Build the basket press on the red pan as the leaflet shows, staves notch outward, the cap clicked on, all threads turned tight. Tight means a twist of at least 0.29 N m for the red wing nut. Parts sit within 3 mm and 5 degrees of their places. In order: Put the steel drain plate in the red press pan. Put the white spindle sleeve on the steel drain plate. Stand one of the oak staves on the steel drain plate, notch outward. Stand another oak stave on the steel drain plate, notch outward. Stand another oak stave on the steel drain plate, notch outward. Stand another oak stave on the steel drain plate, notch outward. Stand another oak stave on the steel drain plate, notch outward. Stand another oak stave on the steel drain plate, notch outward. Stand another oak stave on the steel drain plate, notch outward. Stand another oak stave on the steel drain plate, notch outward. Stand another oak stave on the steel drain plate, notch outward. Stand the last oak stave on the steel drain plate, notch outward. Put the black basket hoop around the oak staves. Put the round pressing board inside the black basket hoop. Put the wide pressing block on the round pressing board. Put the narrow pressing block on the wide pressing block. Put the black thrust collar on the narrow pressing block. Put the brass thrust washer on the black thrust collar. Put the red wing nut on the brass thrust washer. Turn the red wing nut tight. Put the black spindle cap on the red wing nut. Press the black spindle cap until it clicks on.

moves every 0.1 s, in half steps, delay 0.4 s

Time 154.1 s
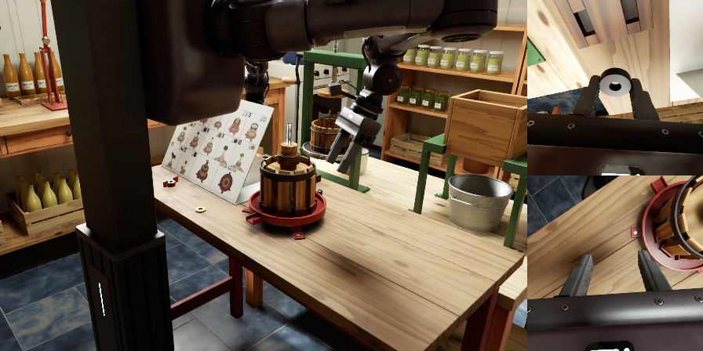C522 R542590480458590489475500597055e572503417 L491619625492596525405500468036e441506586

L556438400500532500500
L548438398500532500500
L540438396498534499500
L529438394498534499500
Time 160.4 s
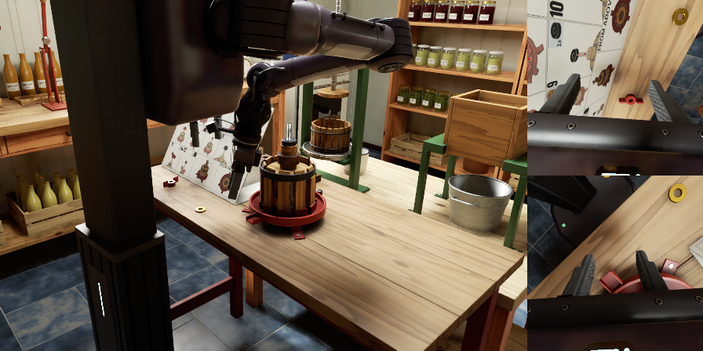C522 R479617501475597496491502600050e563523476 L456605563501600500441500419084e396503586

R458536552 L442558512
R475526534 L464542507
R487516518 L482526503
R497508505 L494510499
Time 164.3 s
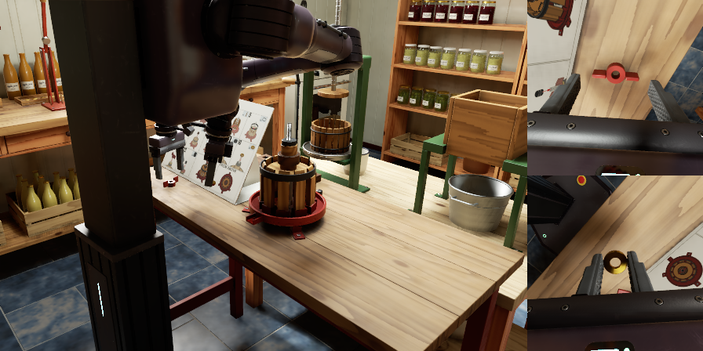C522 R466616523480598500497499600029e545526496 L427632570500600500445500416084e369515571

R589408490e541406422 L499498497
R590414492e535418416
R589420494e521430420
R578436497e510440434
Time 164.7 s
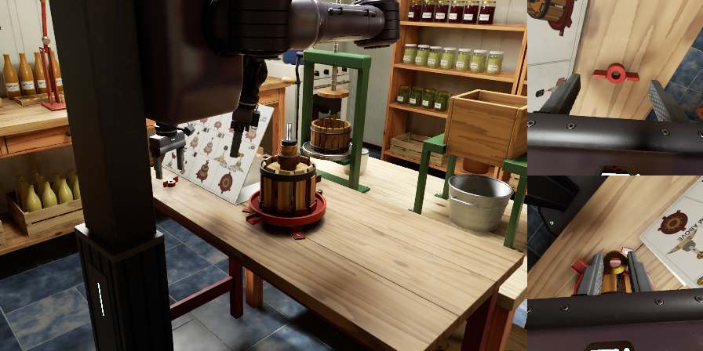C522 R484594519480598500497499600029e560510483 L427631570500600500445500416084e369514571

R563454499e508462451
R544474496e504482470
R527490493
R513498494
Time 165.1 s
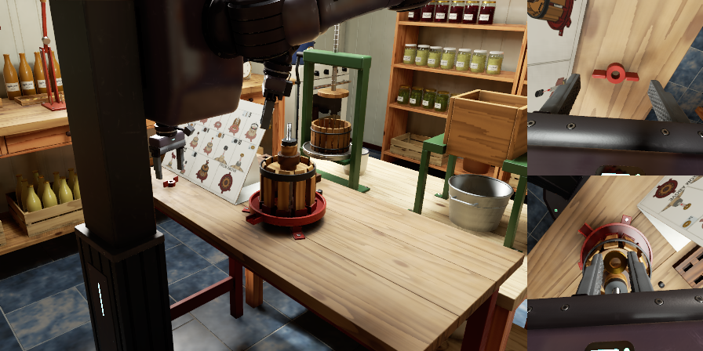C522 R504575518479598500497500600029e568492465 L427631570500600500445500416084e368515571

R505498496
hold
hold
R505510499 L500508496502498501500
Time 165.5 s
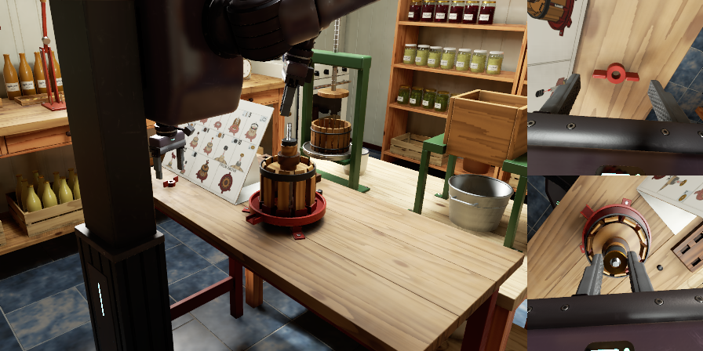C522 R514569517479598499497500600029e569486456 L427631570500600500445500416084e368515571

R511518497499500502500 L500518496
R509522496 L500530496
R504522498 L499538497e520516514
R499524497 L499530497
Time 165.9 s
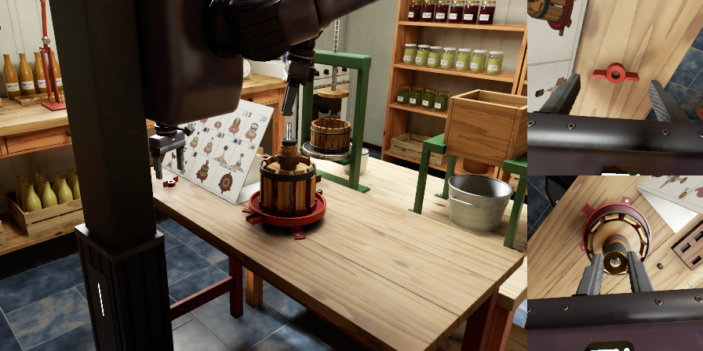C522 R515569517480598499497500600029e569486456 L427632570500600500445500416084e368515571

R499526497 L499518497
R499538497502500501500 L501508498
R500548496
R500538496
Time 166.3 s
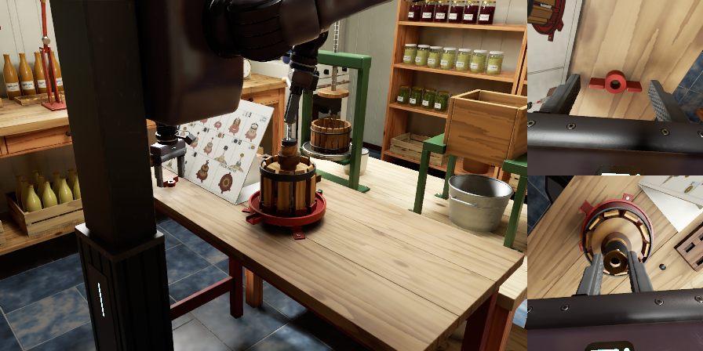C522 R517574517479598499497501600029e570489456 L427639570500600500446500416084e372517574

R499524497
R499510497
hold
hold
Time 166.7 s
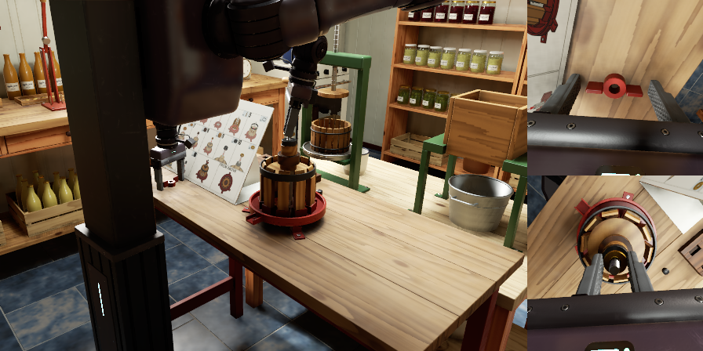C522 R517583517478598499497500600029e571493458 L427641570500600500446500416084e374518575

hold
R501500498500500500512 L501498498500500500460
L501498498500500500460
L501498498500500500460
L499498497500500500460
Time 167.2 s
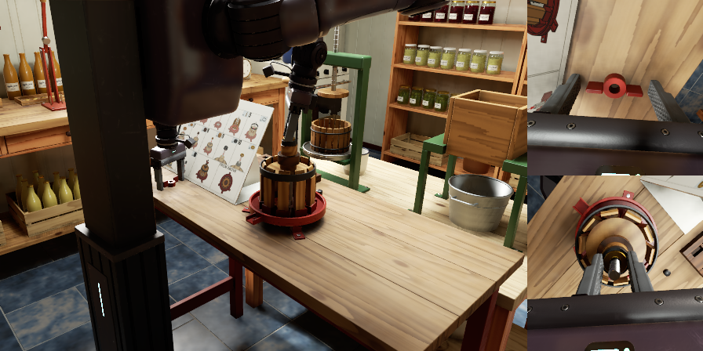C522 R517585517478598499497500600029e571495458 L427641570500600500446500416084e374518575

L499498497500500500460
L499498497500500500490
R500496496 L499498497500500500490
R503486495 L501496498500500500490
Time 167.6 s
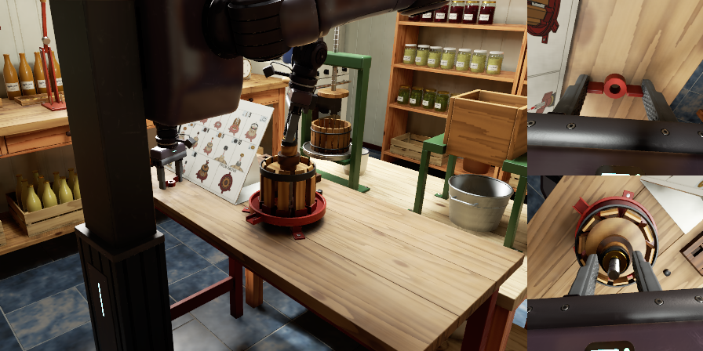C522 R517585517478598499497500600041e571495458 L427641570500600500446500416064e374518575

R511476497500502500500 L501494498
R537484503504516505500 L501482498500498500500
R563502511508534509500e515514442 L504466493500494500500
R574534532508544514500e513528457 L523446472502480501500
R572560558507546516497 L547432451502468501500
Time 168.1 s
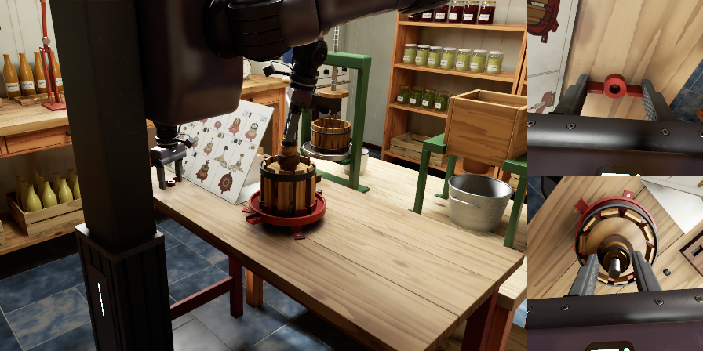C522 R517584517478598499497500600041e571495458 L427641570500600500446500416063e373518575

R558578575505540515500 L569432436500464500500
R542586582506534513497 L586438427500462500500
R531592583505528512497 L594444423500460500500
R524596579503524511500 L598446423500460500500e649514561
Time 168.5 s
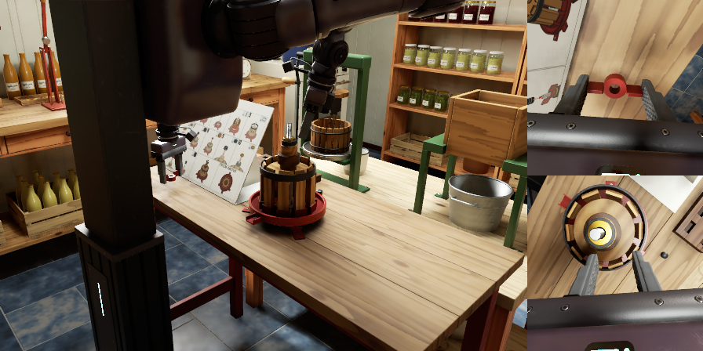C522 R528585521473596509519496598041e573497448 L429633567500600500452500412063e371516573

R514596571504522509500 L603450423498460499500e672502547
R510594562504520509500 L607452423498460499500e688474531
R506582545503516506500 L606452425499458502500e695446507
R501566531504512505500 L605448431499456502500e679422479
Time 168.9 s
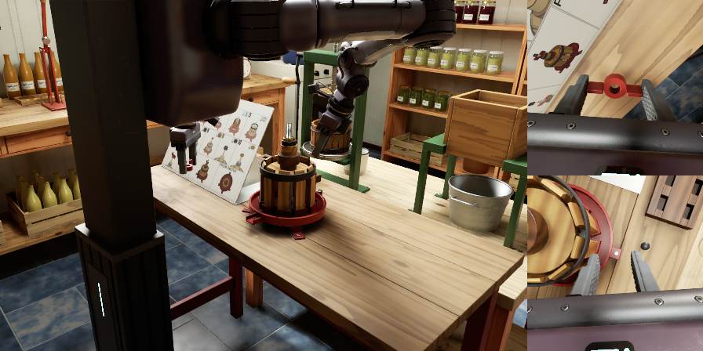C522 R539604539466592520545497589038e573510456 L447619552500600501479501402063e387520583

R498546515502508504500 L604440433500452500500e647416463
R495528504501504503500 L599430437500450500500e617426450
R495512501 L590418444498450499500e586416444
R496502500501502498500 L583406453499448497500e558406444
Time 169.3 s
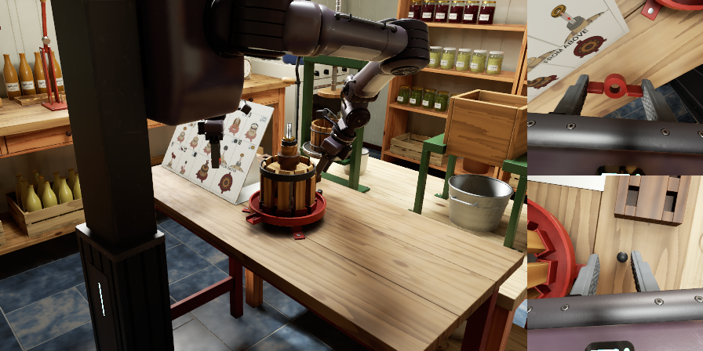C522 R543624553463589526558500582038e568524468 L471609537500600500509500400063e428514589

L575398463501450498500e536416449
L568400470500454500500e521426452
L563420479498462499500e516440456
L557444485498470499500e515452458
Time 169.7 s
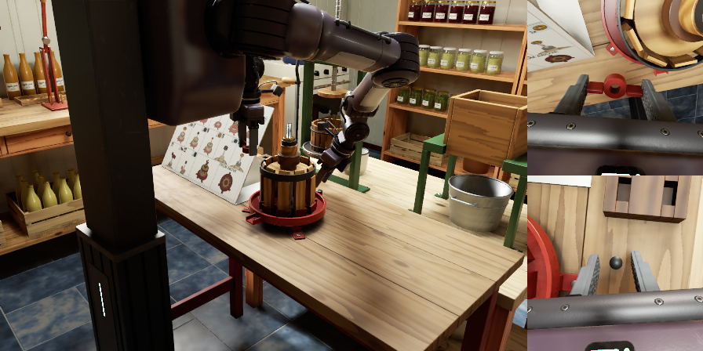C522 R543632555462588528561501580038e565529471 L493594523499600500545500411063e455495578

L543468490500480500500e516472468
L528486496500490500500e514492480
L513496498
L500498500
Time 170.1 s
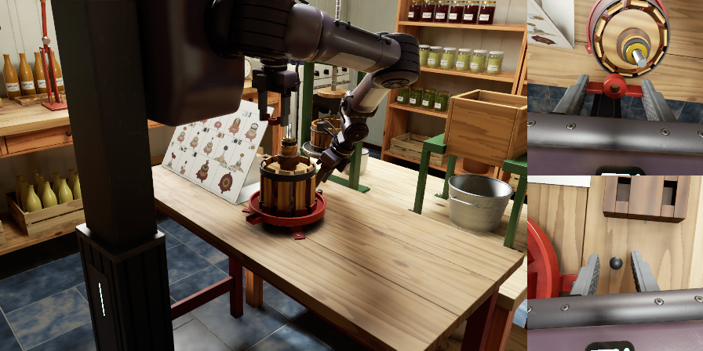C522 R543632555463588529561500579038e565529470 L509573517500600500573500431063e461478567

hold
hold
R498498499
hold
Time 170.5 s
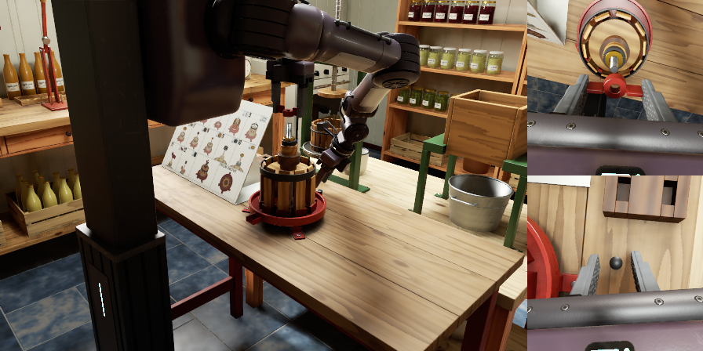C522 R543632555463588529561500579038e565529470 L517569515499600500579500439063e464474562

R497498501 L496500500
L495500501
L495500501
hold
hold
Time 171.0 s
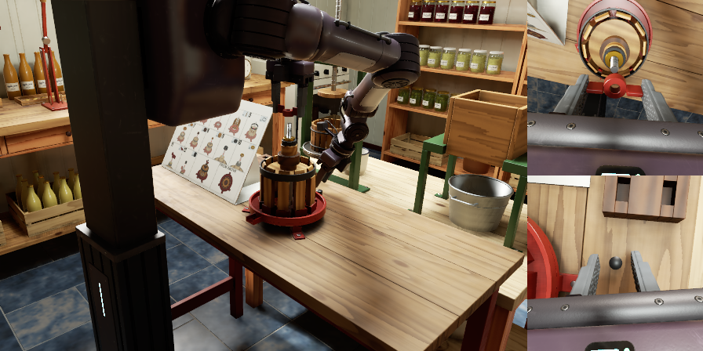C522 R543632555463588529561500579038e565529470 L516569515500600500579500439063e464474562

L501506505
L506514513
L506518510
L501520503
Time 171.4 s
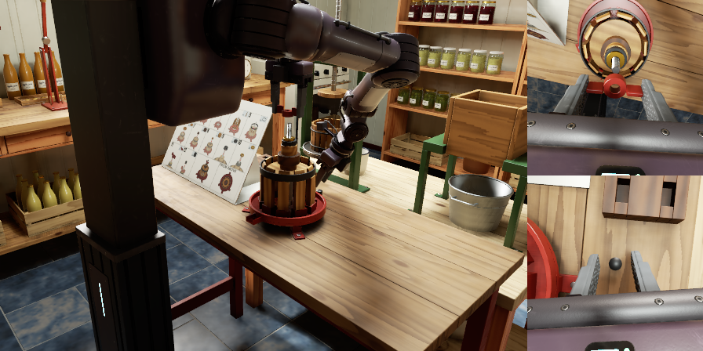C522 R543632555463588529561500579038e565529470 L516569515500600500579500439063e464475562

L498518499
L497512501
hold
hold
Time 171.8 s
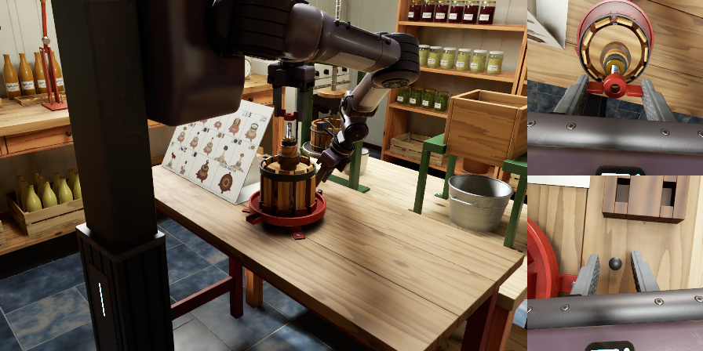C522 R543632555463588529561500579038e565529470 L518573517500600500579500439063e464476563

hold
L497508498
L497520498
L497526501
L497528501
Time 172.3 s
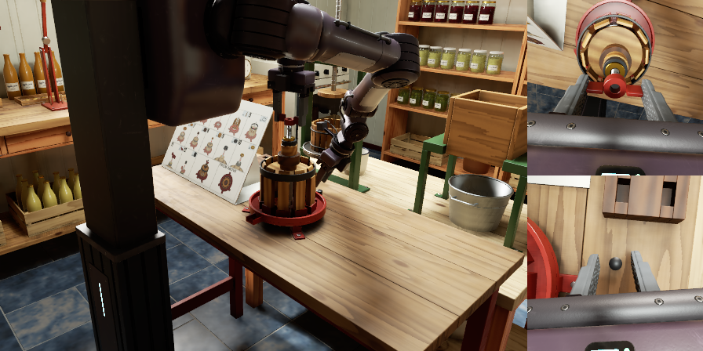C522 R543632555463588529561500579038e565529470 L518575517500600500579500439063e465478563

L498524499
L496514500
L497506501
hold
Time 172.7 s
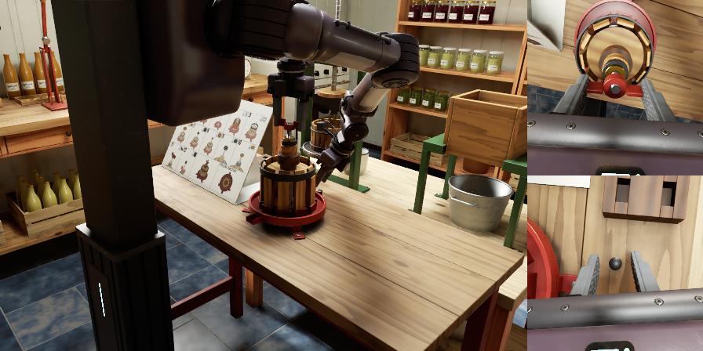C522 R543632555463588529561500579038e565529470 L518579517500600500579500439063e467480563

hold
hold
L497504501500538500500
L497504501500578500500e501478487
